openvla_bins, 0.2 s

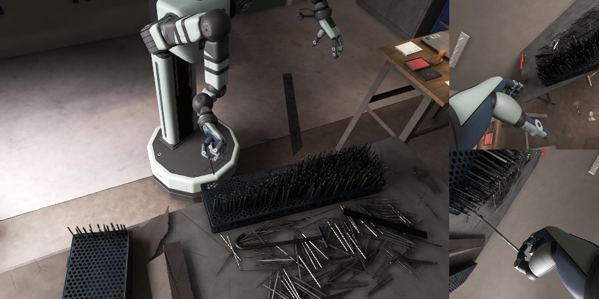R -49 34 1122, -38 88 -28, 91 29 -29, 0, tips 15 32 90, 16 44 92, 6 37 57, -8 35 50. L 374 -372 1322, -4 65 76, -73 -54 42, 81, tips 13 10 103, 18 -89 104, 3 -89 105, -11 -90 102. Base. Camera 1161, 4 -65 -76

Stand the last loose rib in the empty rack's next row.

97 142 117 129 129 131 0 128 128 128 128 128 128 128 128 128 128 128 128 128 128 128 128 128 128 255 128 128 128 128 128 128 128 128 128 128 128 128 128 128 128
